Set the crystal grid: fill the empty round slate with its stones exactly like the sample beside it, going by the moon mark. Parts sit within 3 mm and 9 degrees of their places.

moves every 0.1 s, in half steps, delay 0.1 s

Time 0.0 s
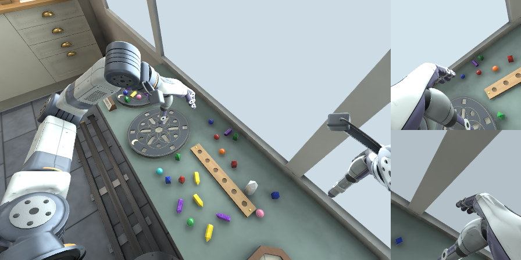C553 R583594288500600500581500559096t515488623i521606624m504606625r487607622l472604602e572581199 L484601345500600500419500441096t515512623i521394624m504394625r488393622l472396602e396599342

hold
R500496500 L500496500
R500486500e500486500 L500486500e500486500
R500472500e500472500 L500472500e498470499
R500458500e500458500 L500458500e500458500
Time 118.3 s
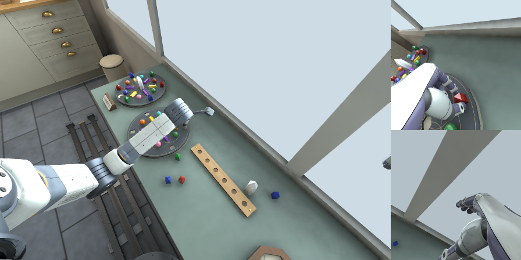C553 R583559288500600500581500559096t515488623i521606624m504606625r487607622l472604602e572546199 L486648372499600504509504401006t515470625i516442626m507456566r490458559l479459554e422628303

L500496500t501502500i500498500
L500494500t500504500i499496500
L500490500t500510499i499487499m500500502r500501502l500500501
L500482500t499512499i499484499r500500502l500502503
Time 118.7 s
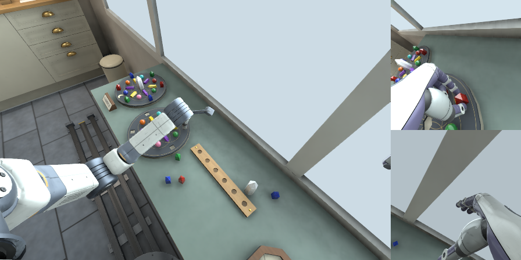C553 R583559288500600500581500559096t515488623i521606624m504606625r487607622l472604602e572546199 L486647372499600504509504401013t516475625i515438626m507456566r490458559l479459554e422628303

L503468499t500506499i500488499r500500502
L507454494500504500500m500500502r500500502l501502503
L520444482500512500500t500498500i500499500m500500506l500500502
L537444465500522500500r500500502
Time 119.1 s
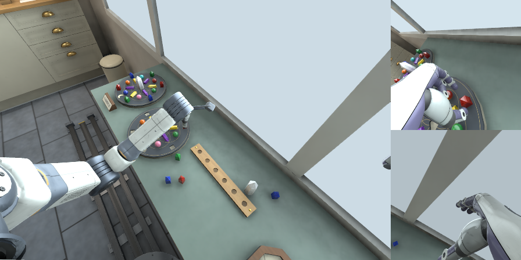C553 R583559289500600500581500559096t515488623i521606624m504606625r487607622l472604602e572546199 L488639371499600504506504400025t515481624i515426625m507456570r490459562l479462558e424627305

L559452446500536500500r500500502l500500501
L576466429500546500500i500501500l500500502e519496507
L589482418500552500500r500500502
L596494412500556500500r500501501
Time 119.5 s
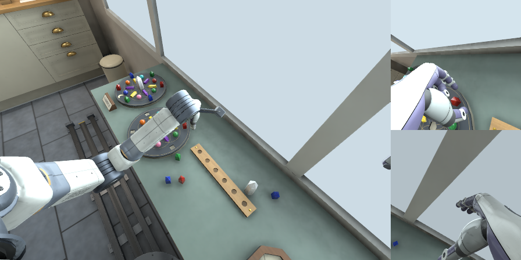C553 R583559288500600500581500559096t515488623i521606624m504606625r487607622l472604602e572546199 L504631355500600505473505404024t515480624i515426625m507456574r490459565l478461560e428626306

L599500409500560500500r500501501
L599500409501560498500r500501501
L597500409501560498500
L597500409499560497500
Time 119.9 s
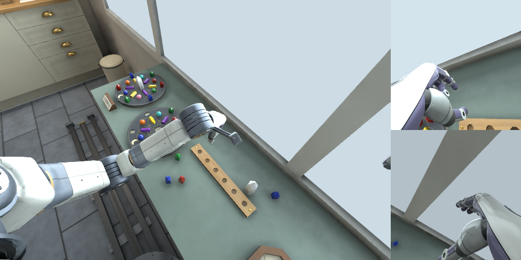C553 R583559288500600500581500559096t515488623i521606624m504606625r487607622l472604602e572546199 L524631337502600505436505424024t515480624i515426625m507456574r490460566l478461560e435627305

L596500410499560497500
L598500411499558497500
L598500411499558497500
L599502409499558497500
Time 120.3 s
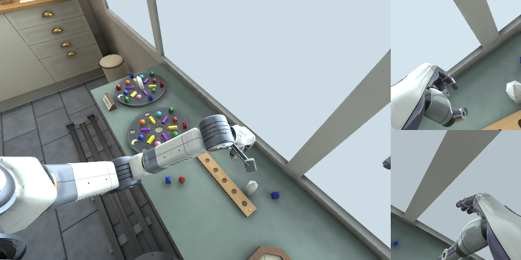C553 R583559288500600500581500559096t515488623i521606624m504606625r487607622l472604602e572546199 L543631318505600503411506456024t515480624i515426625m507456574r490460566l478461560e446625304

L598510411499560497500
L596518412499558497500e556472511
L583528423499550497500e547468518
L569538436499542497500e540468519
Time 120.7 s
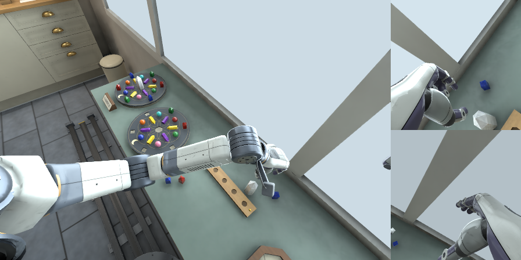C553 R583559288500600500581500559096t515488623i521606624m504606625r487607622l472604602e572546199 L560634303506600501401506488024t515480624i515426625m507456574r490460566l478461560e457620305

L549544457498530499500e524476516
L531542475498518499500e514488509
L512534490
L503524497
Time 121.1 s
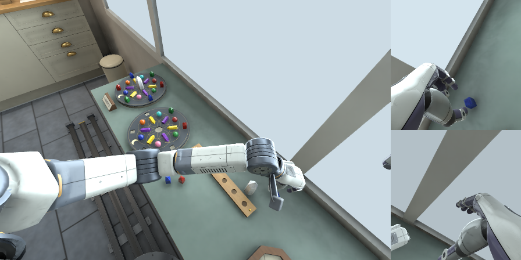C553 R583559288500600500581500559096t515488623i521606624m504606625r487607622l472604602e572546199 L567643296507600500400507503024t515480624i515426625m507456574r490460566l478461560e461617307

L500514500500500500500
hold
hold
hold
L499516502t500496500i500505500
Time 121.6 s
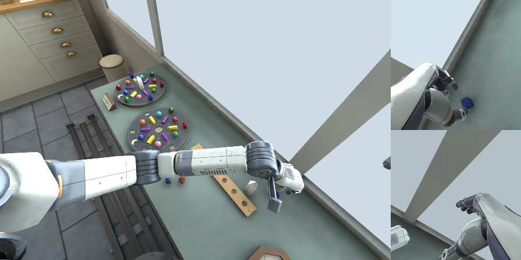C553 R583559288500600500581500559096t515488623i521606624m504606625r487607622l472604602e572546199 L567644296507600500400507503024t515480624i515426625m507456574r490460566l478461560e461617306

L497534501
L497540501t500496500i500505500
L499532502t500496500i500505500
L500520500i500505500
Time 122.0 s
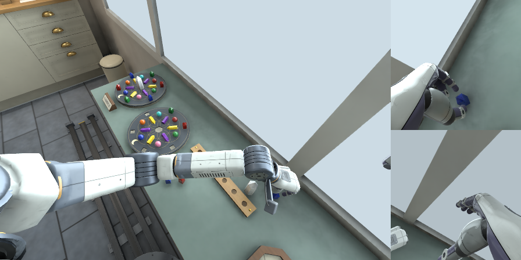C553 R583559288500600500581500559096t515488623i521606624m504606625r487607622l472604602e572546199 L567651297506600500400506503016t515475624i515433625m507456574r490460566l478461560e459619305

L500510500t499496500i500505500
Lt499496500i500505500
Lt500496500i501505500
Lt500496500i500505500
